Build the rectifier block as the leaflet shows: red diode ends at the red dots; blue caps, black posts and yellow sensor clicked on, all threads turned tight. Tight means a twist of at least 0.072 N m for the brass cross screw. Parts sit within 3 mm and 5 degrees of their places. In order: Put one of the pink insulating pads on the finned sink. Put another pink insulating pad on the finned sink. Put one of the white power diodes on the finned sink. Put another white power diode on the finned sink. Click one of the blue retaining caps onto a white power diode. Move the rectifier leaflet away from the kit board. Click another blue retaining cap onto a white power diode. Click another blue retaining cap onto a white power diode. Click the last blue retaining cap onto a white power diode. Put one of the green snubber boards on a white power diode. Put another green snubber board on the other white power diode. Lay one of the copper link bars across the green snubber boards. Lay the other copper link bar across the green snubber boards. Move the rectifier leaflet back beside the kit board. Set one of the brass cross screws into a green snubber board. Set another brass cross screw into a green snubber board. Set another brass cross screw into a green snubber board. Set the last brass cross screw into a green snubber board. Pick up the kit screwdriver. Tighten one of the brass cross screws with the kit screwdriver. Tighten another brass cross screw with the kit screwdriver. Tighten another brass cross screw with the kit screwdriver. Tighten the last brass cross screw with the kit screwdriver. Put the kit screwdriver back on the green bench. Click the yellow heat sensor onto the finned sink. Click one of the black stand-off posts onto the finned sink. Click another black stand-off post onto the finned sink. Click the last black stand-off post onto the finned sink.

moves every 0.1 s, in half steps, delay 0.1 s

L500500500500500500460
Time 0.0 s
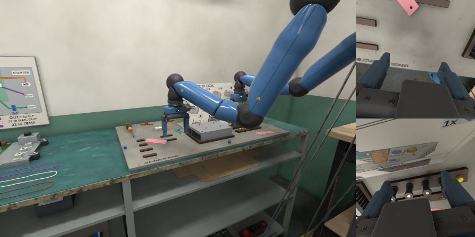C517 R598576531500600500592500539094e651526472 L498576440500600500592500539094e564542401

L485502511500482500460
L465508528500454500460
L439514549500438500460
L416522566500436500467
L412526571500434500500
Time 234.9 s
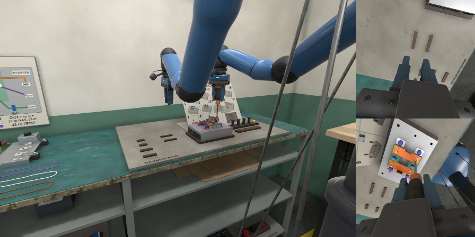C517 R553544477500600500582500443030e597505413 L489547477498600508543508410024e512519402

R500502500500608500500
R500502500500608500500
R500502500500608500500
R500502500500608500500
R500502500500610500500
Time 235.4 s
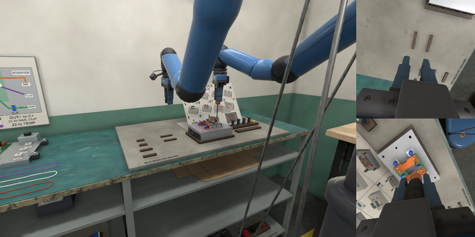C517 R553544477500600500504500400030e596504413 L489547477498600508543508410024e512519402

R502502499500598500500
R502496499
R500488500500490500500
R500488500500438500500
R500494500500406500500
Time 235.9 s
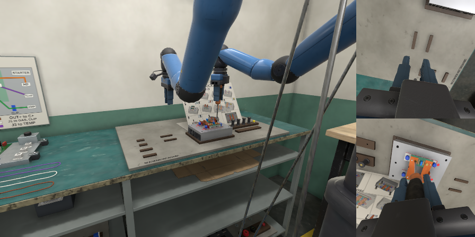C517 R553543477500600500440500420030e596504413 L489547477498600508543508410024e512519402

R499498498500392500500
R499498498500390500500
R500498500500390500500
R500500500500390500500
R500500500500390500500
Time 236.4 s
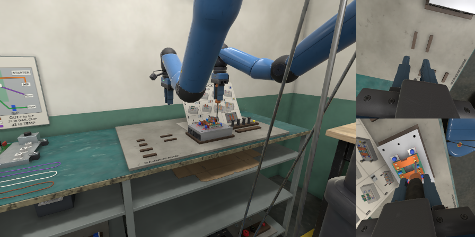C517 R553543477500600500533500406030e596504413 L489547477498600508543508410024e512519402

R500498500500390500500
R499498498500390500500
R501498497500390500500
R501500497500390500500
R500500500500390500500
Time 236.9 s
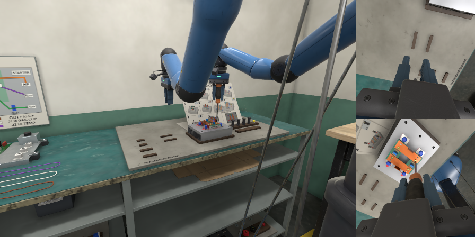C517 R553543477500600500598500482030e596504413 L489547477498600508543508410024e512519402

R500498500500388500500
R500498500500390500500
R502498499500390500500
R502498499500390500500
R499500498500390500500
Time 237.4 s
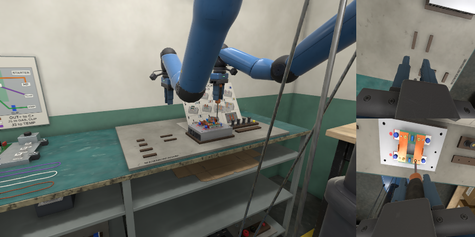C517 R553543477500600500564500577030e596504413 L489547477498600508543508410024e512519402

R499500498502390499500
R500498500502390499500
R500498500500390500500
R500498500500390500500
R502500499500396500500
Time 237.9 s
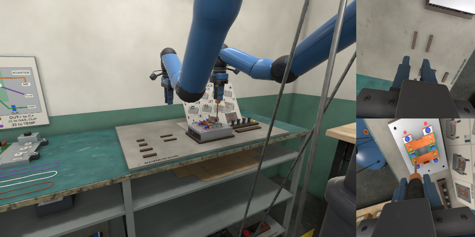C517 R553543477500600500465500594030e596504413 L489547477498600508543508410024e512519402

R502506499500430500500
R499512498500468500500
R499508498500488500500
R502504499
hold
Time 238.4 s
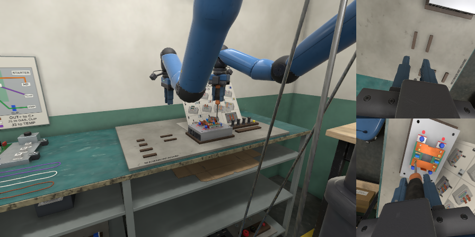C517 R553544477500600500421500561030e596504413 L489547477498600508543508410024e512519402

hold
R500502500500550500500
R500502500500598500500
R500502500500614500500
R500502500500616500500
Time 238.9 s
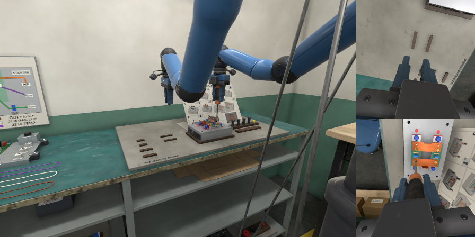C517 R553544477500600500447500585030e597505413 L489547477498600508543508410024e512519402

R500502500500616500500
R500502500500616500500
R500502500500618500500
R500502500500618500500
R501502502500616500500
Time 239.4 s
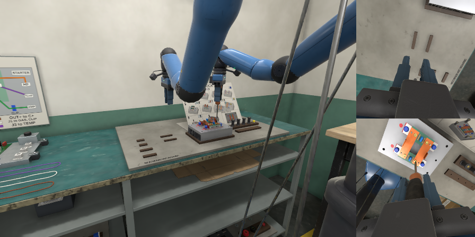C517 R553544477500600500552500586030e596505413 L489547477498600508543508410024e512519402

R501504502500616500500
R502504499500618500500
R502504499500618500500
R500504500500616500500
R500504500498616501500
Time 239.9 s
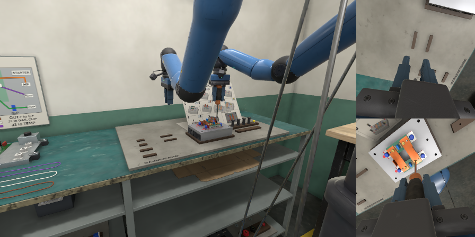C517 R553544477500600500600500493030e596505413 L489547477498600508543508410024e512519402

R502504499500616500500
R502504499500616500500
R500504500500616500500
R500504500500618500500
R500504500500618500500
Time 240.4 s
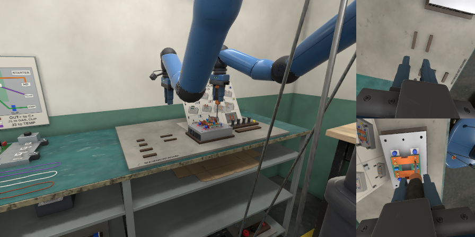C517 R553544477500600500540500409030e596504413 L489547477498600508543508410024e512519402

R500504500500616500500
R500504500500616500500
R502502499500606500500
R502496499
R500490500500494500500
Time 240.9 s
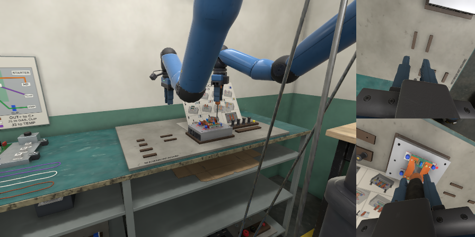C517 R553544477500600500439500420030e596504413 L489547477498600508543508410024e512519402

R500490500500440500500
R500494500500406500500
R499498498500392500500
R499498498500390500500
R500498500500390500500
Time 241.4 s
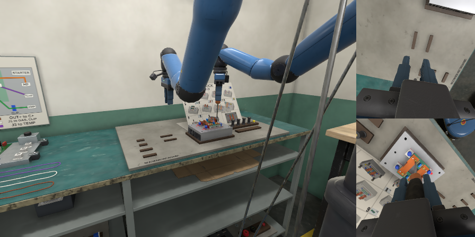C517 R553543477500600500492500400030e596504413 L489547477498600508543508410024e512519402

R502498499500390500500
R502498499500390500500
R500500500500390500500
R500500500500390500500
R499498498500390500500
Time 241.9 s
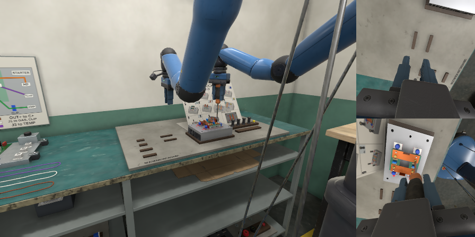C517 R553543477500600500582500443030e596504413 L489547477498600508543508410024e512519402

R499498498500390500500
R499498498500390500500
R500500500500390500500
R502500499500390500500
R502498499500390500500
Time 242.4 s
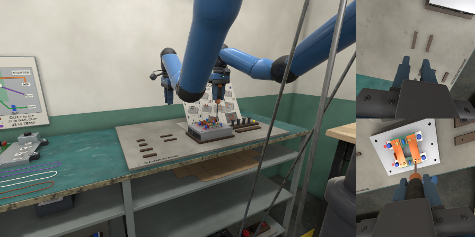C517 R553543477500600500590500544030e596504413 L489547477498600508543508410024e512519402

R500498500500390500500
R500498500502390499500
R499498498502390499500
R501500497500390500500
R502500499500390500500
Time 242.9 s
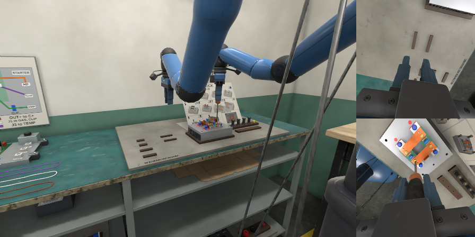C517 R553543477500600500506500600030e596504413 L489547477498600508543508410024e512519402

R500498500500390500500
R500498500500396500500
R500506500500430500500
R501512497500476500500
R501510497500538500500
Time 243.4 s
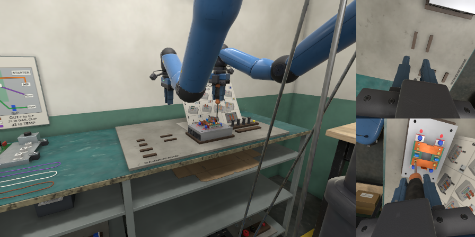C517 R553543477500600500424500565030e596504413 L489547477498600508543508410024e512519402

R500504500502590499500
R500504500500610500500
R500504500500616500500
R501504502500616500500
R501504502500616500500
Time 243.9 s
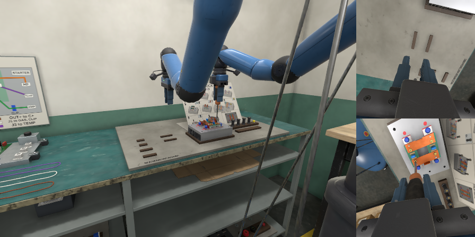C517 R553544477500600500489500599030e596505413 L489547477498600508543508410024e512519402

R500504500500616500500
R500504500500616500500
R502504499500618500500
R502504499500618500500
R500504500500616500500
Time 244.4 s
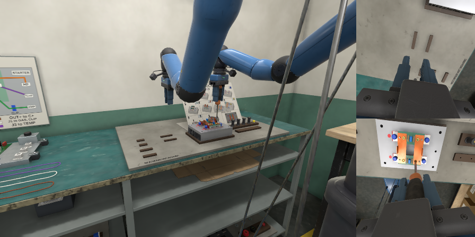C517 R553544477500600500583500556030e596505413 L489547477498600508543508410024e512519402

R500504500498616501500
R502504499498616501500
R502504499500618500500
R500504500500616500500
R500504500500616500500
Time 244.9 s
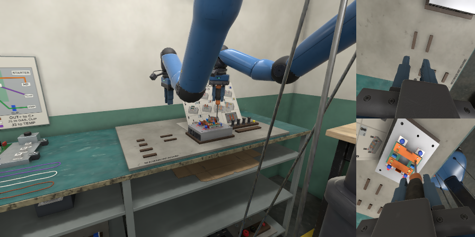C517 R553544477500600500588500452030e597505413 L489547477498600508543508410024e512519402

R500504500500618500500
R500504500498618501500
R500504500498616501500
R502504499500616500500
R501504497500616500500
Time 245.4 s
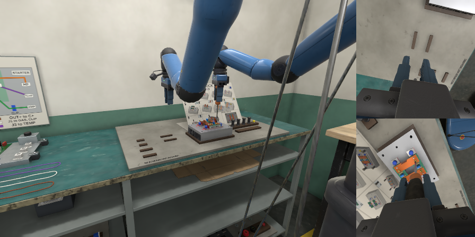C517 R553544477500600500497500400030e596504413 L489547477498600508543508410024e512519402

R499504498500608500500
R500504500500568500500
R500504500500526500500
hold
hold
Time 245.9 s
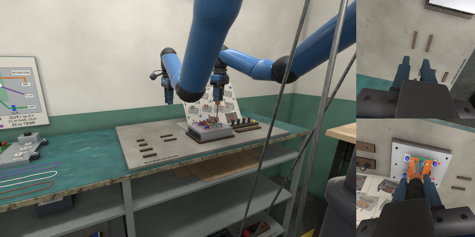C517 R553544477500600500431500428030e597505413 L489547477498600508543508410024e512519402

R500498500500486500500
R500490500500468500500
R500490500500436500500
R500494500500406500500
R501498497500392500500
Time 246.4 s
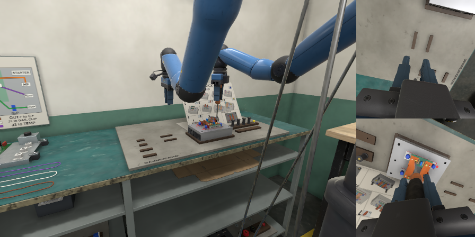C517 R553543477500600500453500412030e596504413 L489547477498600508543508410024e512519402

R499498498500390500500
R500498500500390500500
R500498500500390500500
R500500500500390500500
R500500500500390500500
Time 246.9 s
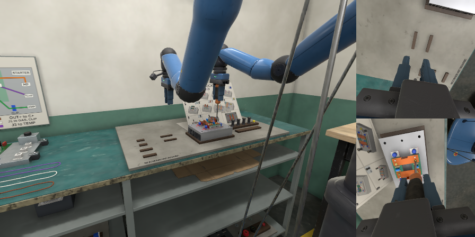C517 R553543477500600500552500415030e596504413 L489547477498600508543508410024e512519402

R502498499500390500500
R501498497500390500500
R499500498500390500500
R500500500500390500500
R500498500500390500500
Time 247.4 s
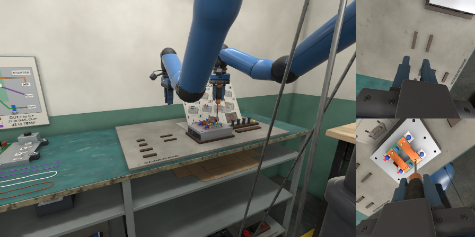C517 R553543477500600500600500503030e596504413 L489547477498600508543508410024e512519402

R500498500500388500500
R499498498502390499500
R501498497502390499500
R501500497500390500500
R500500500500390500500
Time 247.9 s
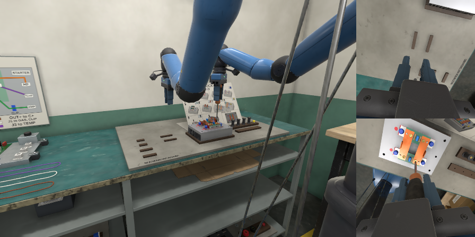C517 R553543477500600500556500583030e596504413 L489547477498600508543508410024e512519402

R500498500500390500500
R500498500500390500500
R500498500502390499500
R502500499502396499500
R501506497500430500500
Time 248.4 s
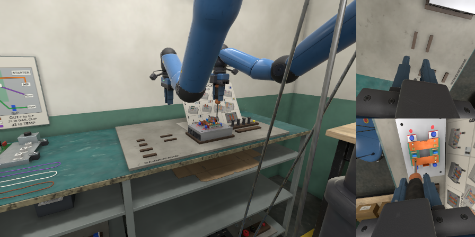C517 R553543477500600500446500584030e596504413 L489547477498600508543508410024e512519402

R500512500500476500500
R500508500500538500500
R500504500500588500500
R500504500500610500500
R500504500500616500500
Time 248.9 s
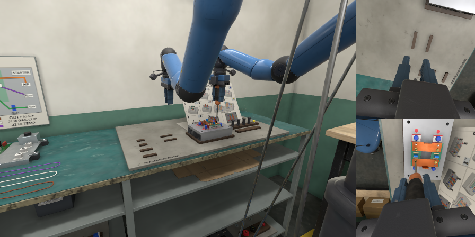C517 R553544477500600500448500585030e596505413 L489547477498600508543508410024e512519402

R500504500500618500500
R500504500500616500500
R500504500500616500500
R502504499500618500500
R502504499500618500500
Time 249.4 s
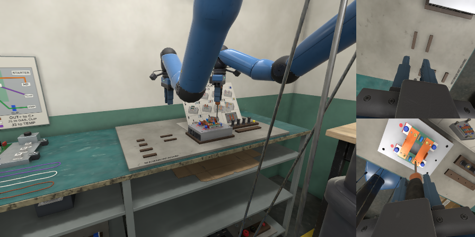C517 R553544477500600500551500586030e596505413 L489547477498600508543508410024e512519402

R500504500500616500500
R500504500500616500500
R500506500500616500500
R502506499498616501500
R502506499498616501500
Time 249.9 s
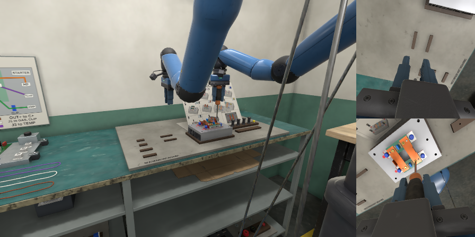C517 R553544477500600500600500493030e596504413 L489547477498600508543508410024e512519402

R502506499500616500500
R500506500500616500500
R500506500500616500500
R500506500500616500500
R502506499500616500500
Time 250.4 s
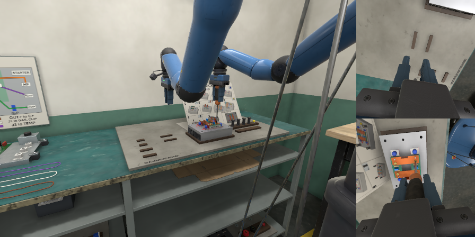C517 R553544477500600500550500413030e596504413 L489547477498600508543508410024e512519402

R502506499500616500500
R500506500500616500500
R500504500500606500500
R500498500
R500492500500494500500
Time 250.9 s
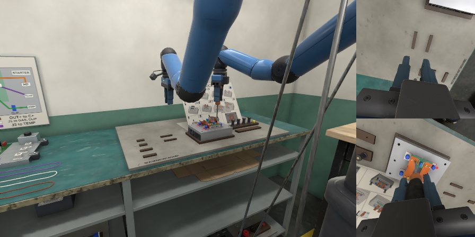C517 R553545477500600500440500420030e596504413 L489547477498600508543508410024e512519402

R500490500500440500500
R500494500500406500500
R501498497500394500500
R501498497500390500500
R500500500500390500500
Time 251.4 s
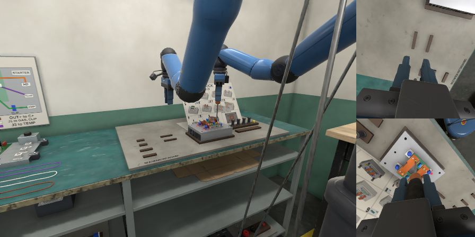C517 R553543477500600500491500400030e596504413 L489547477498600508543508410024e512519402

R500500500500390500500
R500498500500390500500
R500498500500390500500
R499498498500390500500
R501500497500390500500
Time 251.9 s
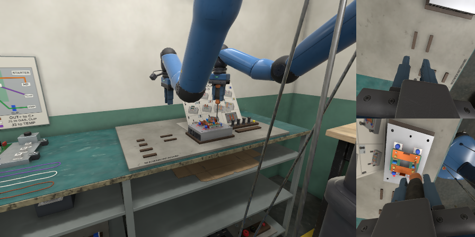C517 R553543477500600500582500443030e596504413 L489547477498600508543508410024e512519402

R501500497500388500500
R500498500500390500500
R500498500500390500500
R500498500500390500500
R502500499502390499500
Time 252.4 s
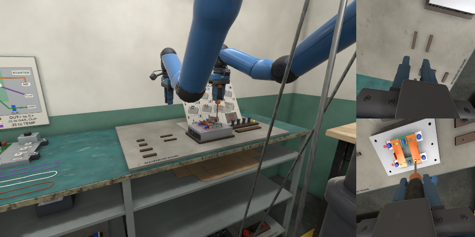C517 R553543477500600500590500544030e596504413 L489547477498600508543508410024e512519402

R502500499502390499500
R499498498500390500500
R499498498500390500500
R500498500500388500500
R500500500500388500500
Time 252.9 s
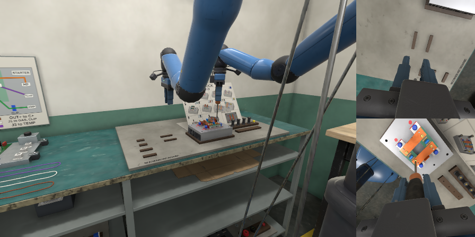C517 R553543477500600500517500598030e596504413 L489547477498600508543508410024e512519402

R500498500502390499500
R501498497502398499500
R501498497500438500500
R500500500500478500500
hold
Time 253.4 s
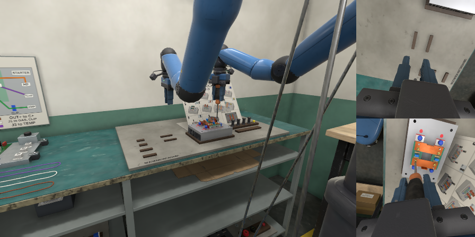C517 R553543477500600500426500567030e596505413 L489547477498600508543508410024e512519402

R500498500
R500498500500500500500
R501504497500494500500
R501508497500498500500
R501506497500540500500
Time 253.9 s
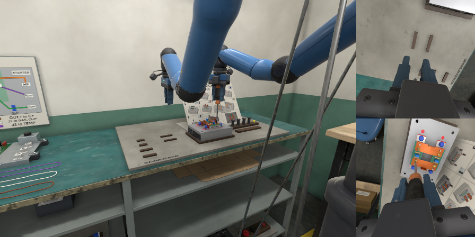C517 R553544477500600500423500564030e596505413 L489547477498600508543508410024e512519402

R502502499500588500500
R500502500500610500500
R500502500498614501500
R500502500498616501500
R500502500500614500500
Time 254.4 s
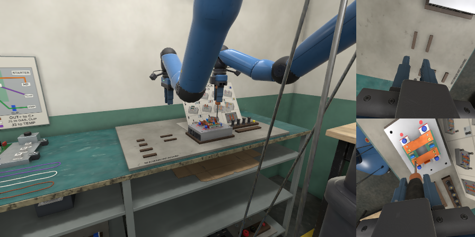C517 R553545477500600500500500600030e597505412 L489547477498600508543508410024e512519402

R500502500499614498500
R500502500500614500500
R502502499500614500500
R502502499500616500500
R502502499498614501500
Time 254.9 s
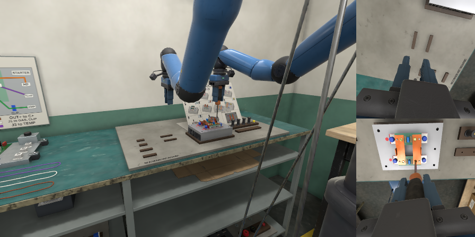C517 R553545477500600501589500546030e597505412 L489547477498600508543508410024e512519402

R500502500498614501500
R500502500500614500500
R500502500500614500500
R502502499500614500500
R502502499500616500500
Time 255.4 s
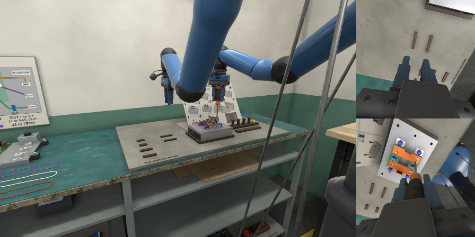C517 R553545477500600500582500442030e597505413 L489547477498600508543508410024e512519402

R500502500500616500500
R500502500500614500500
R502502499500614500500
R502502499500614500500
R500502500500614500500
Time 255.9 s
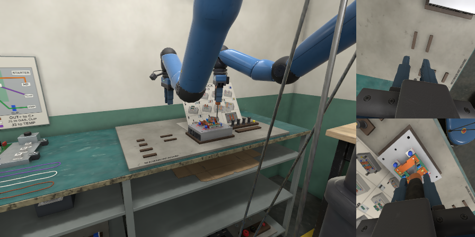C517 R553545477500600500486500401030e597505412 L489547477498600508543508410024e512519402

R500502500500604500500
R500494500
R500488500500492500500
R500490500500440500500
R500494500500406500500
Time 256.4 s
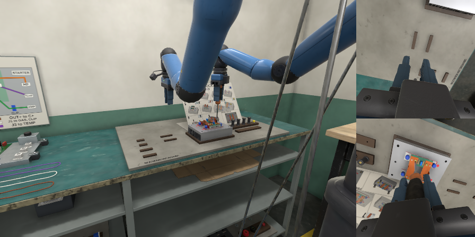C517 R553543477500600500445500417030e597505413 L489547477498600508543508410024e512519402

R502498499500392500500
R502498499500390500500
R499498498500390500500
R499498498500390500500
R500500500500390500500
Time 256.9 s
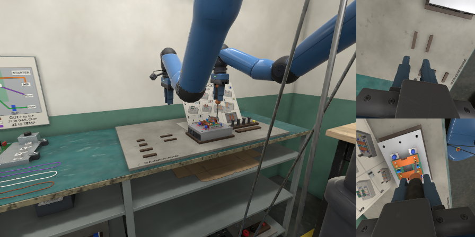C517 R553543477500600500543500410030e597505413 L489547477498600508543508410024e512519402

R500500500500390500500
R500498500500388500500
R499498498500390500500
R499498498502390499500
R500498500502390499500
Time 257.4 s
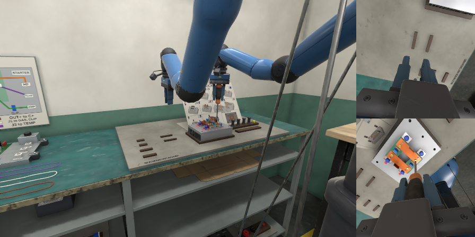C517 R553543477500600500600500493030e596504413 L489547477498600508543508410024e512519402

R502500499500390500500
R502500499500390500500
R501498497500390500500
R499498498500390500500
R500498500502390499500
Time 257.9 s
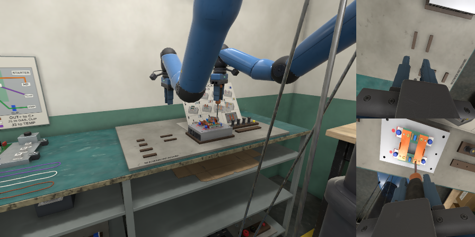C517 R553543477500600500556501583030e597505413 L489547477498600508543508410024e512519402

R500498500502390499500
R499500498500390500500
R499500498500390500500
R502498499500390500500
R502500499500396500500
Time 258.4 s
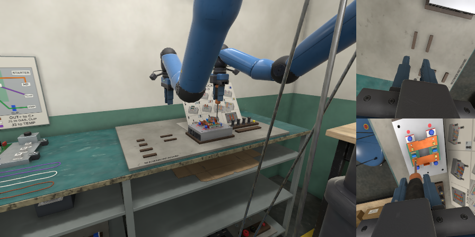C517 R553543477500600500455500590030e596505413 L489547477498600508543508410024e512519402

R500506500502430499500
R500512500502468499500
R500508500500490500500
R502502499
hold
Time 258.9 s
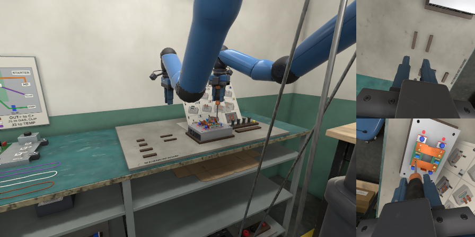C517 R553545477500600500421500562030e597505413 L489547477498600508543508410024e512519402

hold
R500502500500544500500
R500502500500588500500
R500502500500604500500
R500502500500606500500
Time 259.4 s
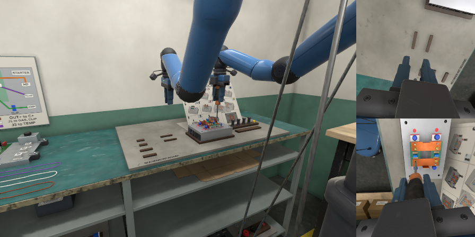C517 R553545477500600500453500588030e597505412 L489547477498600508543508410024e512519402

R500502500500608500500
R500502500500608500500
R500502500498606501500
R500502500498606501500
R502502499500608500500
